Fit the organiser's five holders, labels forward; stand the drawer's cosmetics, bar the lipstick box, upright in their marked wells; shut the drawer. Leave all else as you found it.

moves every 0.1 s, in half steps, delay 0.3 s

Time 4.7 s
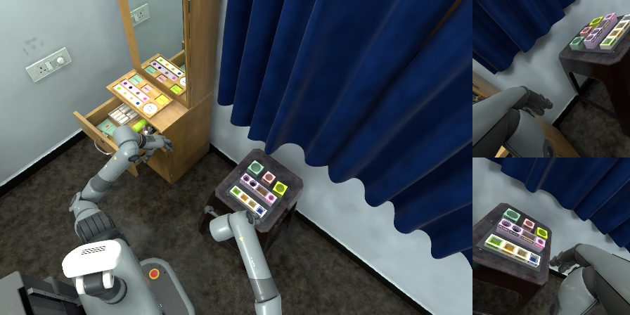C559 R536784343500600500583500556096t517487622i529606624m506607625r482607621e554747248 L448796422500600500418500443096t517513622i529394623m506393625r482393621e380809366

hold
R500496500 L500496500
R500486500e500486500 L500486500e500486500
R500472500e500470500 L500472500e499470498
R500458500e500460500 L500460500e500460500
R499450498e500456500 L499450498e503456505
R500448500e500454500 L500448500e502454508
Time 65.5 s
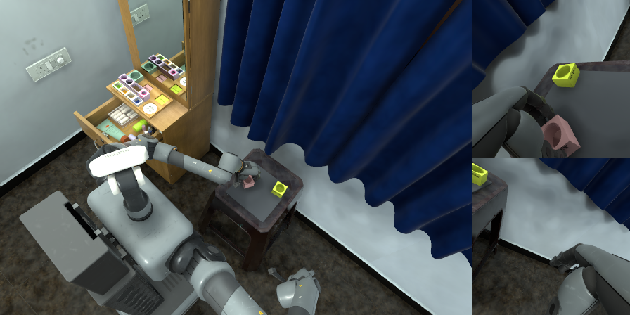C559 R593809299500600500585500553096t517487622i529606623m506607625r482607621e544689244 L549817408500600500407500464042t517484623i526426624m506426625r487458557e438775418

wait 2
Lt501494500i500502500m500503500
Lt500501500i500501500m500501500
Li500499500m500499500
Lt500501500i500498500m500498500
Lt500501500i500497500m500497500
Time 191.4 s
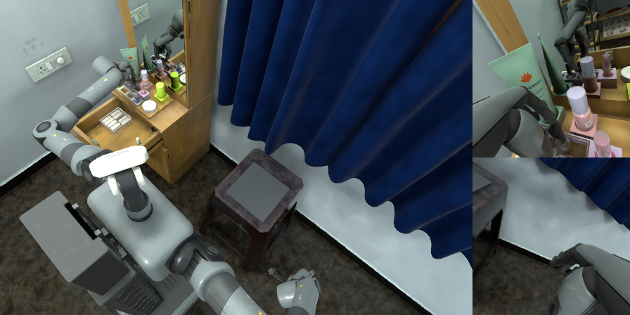C559 R593809299500600500585500553096t517487622i529606623m506607625r482607621e543689244 L404785517526597504507502400006t517469623i525438625m506455563r486457557e362744406

L500498500
L500488500t500492499e497490499
L500480500e496484502
L500476500
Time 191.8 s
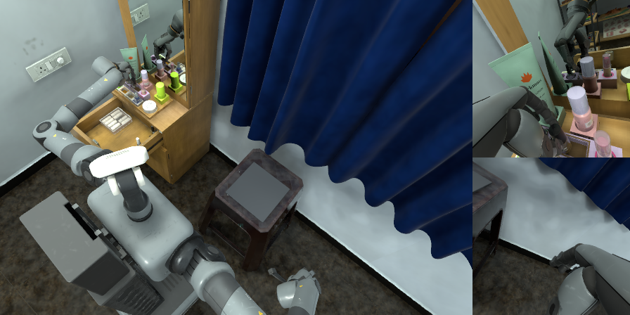C559 R593809299500600500585500553096t517487622i529606623m506607625r482607621e543689244 L404785517526597504507503400006t517469623i525438625m506455563r486457557e362744406

L500476500
L500478500
hold
L500496500
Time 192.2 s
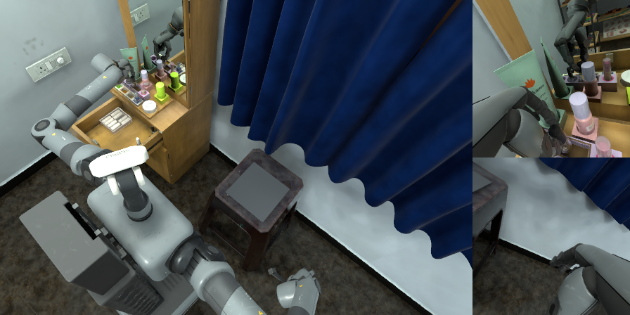C559 R593809299500600500585500553096t517487622i529606623m506607625r482607621e543689244 L404780518526597504507503400005t516469624i525438625m506455563r486457557e361742406

L500498500
Lt503492498
hold
L500504500498500501500
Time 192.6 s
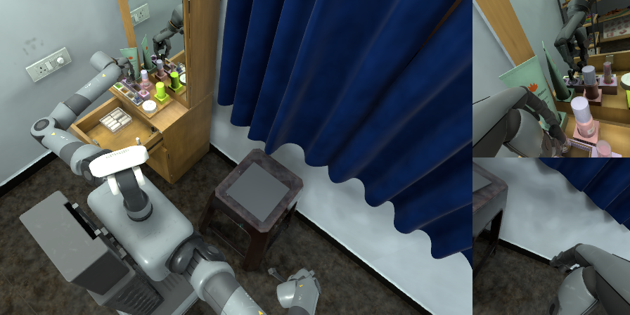C559 R593809299500600500585500553096t517487622i529606623m506607625r482607621e543689244 L404779518526597504507502400005t516468624i525438625m506455563r486457557e361741406

L501508502496500500500
L501510502494500501500
L501512502494500501500
L503512501
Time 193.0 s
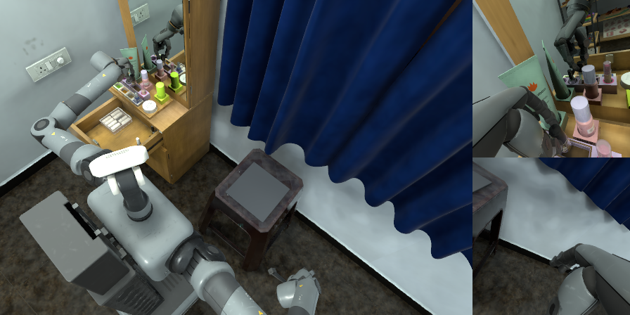C559 R593809299500600500585500553096t517487622i529606623m506607625r482607621e543689244 L404779518526597503507501400005t517468624i525438625m506455563r486457557e361741406

L500512500
L499512498
L500512500
hold
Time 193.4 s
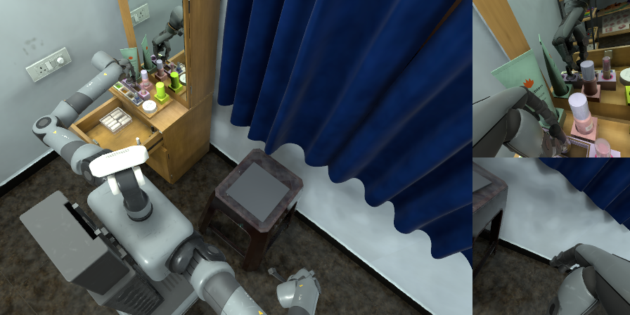C559 R593809299500600500585500553096t517487622i529606623m506607625r482607621e543689244 L405782518525597500507498400005t517468624i525438625m506455563r486457557e362741408

hold
hold
L500504500
L500508500
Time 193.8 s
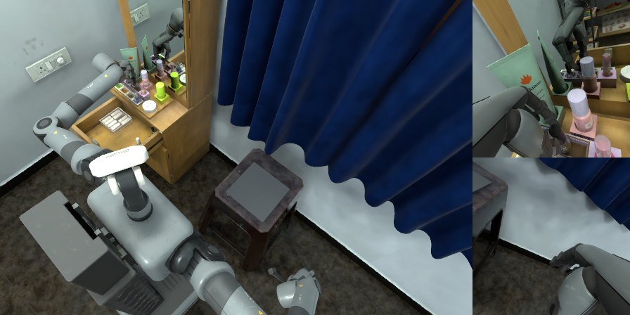C559 R593809299500600500585500553096t517487622i529606623m506607625r482607621e543689244 L405784518525597500507498400005t517468624i525438625m506455563r486457557e362742408

L500510500
L500510500
hold
hold
hold
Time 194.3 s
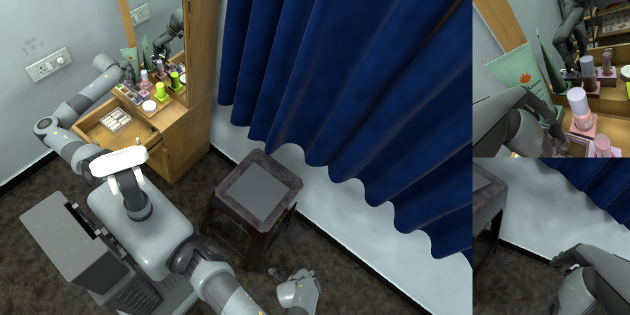C559 R593809299500600500585500553096t517487622i529606623m506607625r482607621e543689244 L405785518525597500507498400005t517469624i525438625m506455563r486457557e363742408

L498500501
L498490501
L500484500
L502476499
L500476500
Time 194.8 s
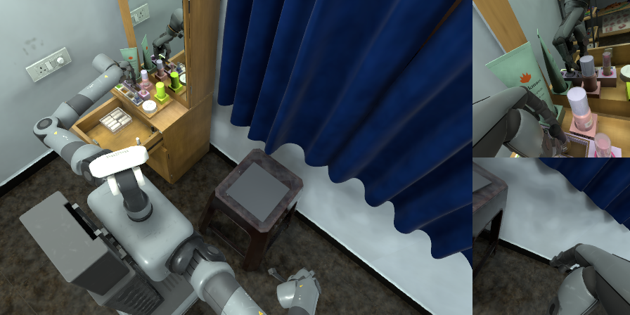C559 R593809299500600500585500553096t517487622i529606623m506607625r482607621e543689244 L404785518526597500507498400006t517469624i525438625m506455563r486457557e363742408

L500480500
L500490500
L500494500
hold
